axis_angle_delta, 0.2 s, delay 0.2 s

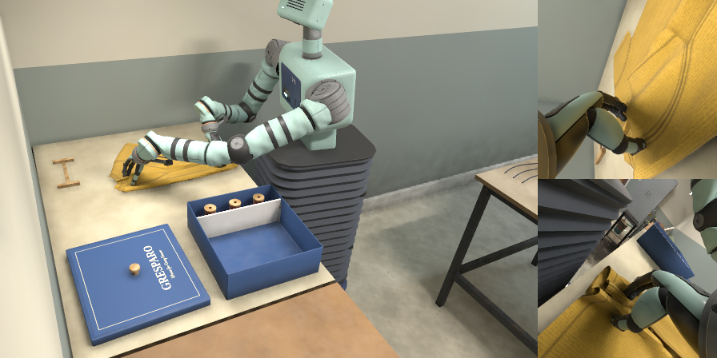R 339 -54 14, -1 4 -100, -12 99 4, 36, tips 13 17 104, 17 65 105, 3 68 105. L 659 -2 15, 36 9 -93, -23 97 1, 45, tips 13 -12 105, 18 -72 105, 3 -67 105. Base. Camera 700 1380 923, -31 -78 -55, -94 32 8

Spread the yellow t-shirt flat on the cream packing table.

right position: 0.0 0.0 0.3; rotation: -1.00 0.07 0.01 0.2; gripper: 4.7; thumb: 0.0 -0.9 0.1; index: 0.0 0.6 0.1; middle: 0.0 0.3 0.1
left position: 0.1 0.1 0.3; rotation: 0.94 0.32 0.09 0.2; gripper: 4.5; thumb: 0.0 0.1 0.0; index: 0.1 0.2 0.0; middle: 0.0 0.0 0.0
base: 0.0 0.0 0.0
